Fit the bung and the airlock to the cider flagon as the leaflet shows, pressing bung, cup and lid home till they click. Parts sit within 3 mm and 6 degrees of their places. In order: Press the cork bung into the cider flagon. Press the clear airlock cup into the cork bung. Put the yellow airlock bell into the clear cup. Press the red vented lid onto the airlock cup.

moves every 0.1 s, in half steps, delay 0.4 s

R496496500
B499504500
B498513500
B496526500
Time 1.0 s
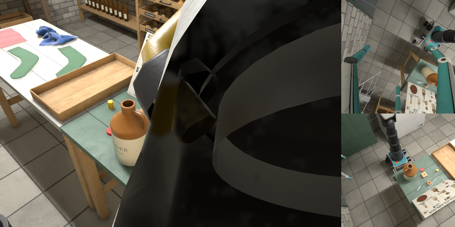C541 R533563299500600500428500570175t500404700i583548700m417548700e490519223

B494540501
B492552501
R483490512 B490560501
B489564501
B489565501
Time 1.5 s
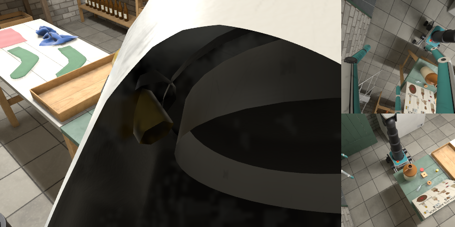C541 R529564301499600500428499570175t500404700i583548700m417548700e487519226

B490563501
B490559501
B491552501
B493543501
B495531501
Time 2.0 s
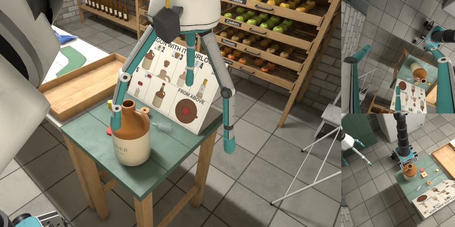C541 R500562323500600500428500569175t500404700i583548700m417548700e462519244

B497518501
hold
hold
hold
hold
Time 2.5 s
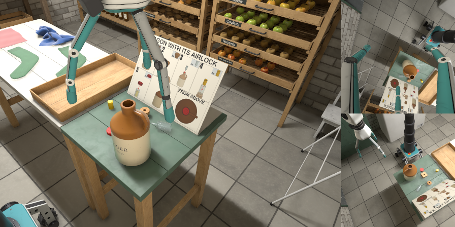C541 R482562336500600500428500569175t500404700i583548700m417548700e441519258

hold
hold
hold
hold
hold
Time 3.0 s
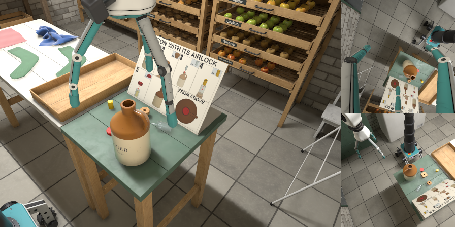C541 R483563334499600500428499569175t500404700i583548700m417548700e440519259

hold
R494506523500504500500t500502500i498499500m502499500
R493516549500508500500t500508500i493496500m507496500
R491530587500514500500t500512500i490494500m510494500
R490540616500518500500t500511500i490495500m510495500
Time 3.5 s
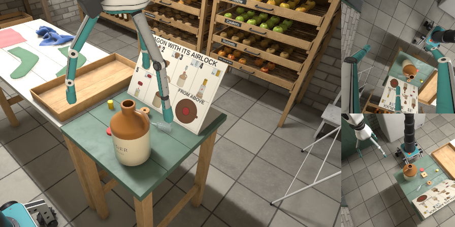C541 R482563336500600500428500569175t500404700i583548700m417548700e440519260

R487548632500520500500t500511500i491495500m509495500
R484552638500522500500t500511500i491495500m509495500
R484554640500522498500t500511500i491494500m509494500
R484556640502522498500t500511500i491494500m509494500
R486560640502522498500t500511500i491494500m509494500
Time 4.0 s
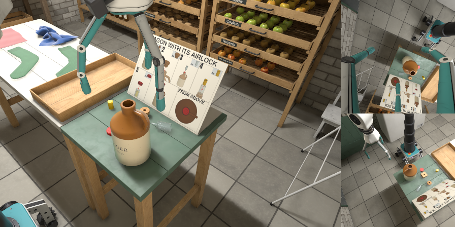C541 R481568349500600500433500574151t500418700i571541700m429541700e445521267

R486560638502522498500t500511500i490495500m510495500e532530611
R486564636502522500500t500511500i490495500m510495500
R486566634502522500500t500511500i490495500m510495500
R487570632502522498500t500504500i495497500m505497500
R485576630502522498500t500517498i479488498m521488498
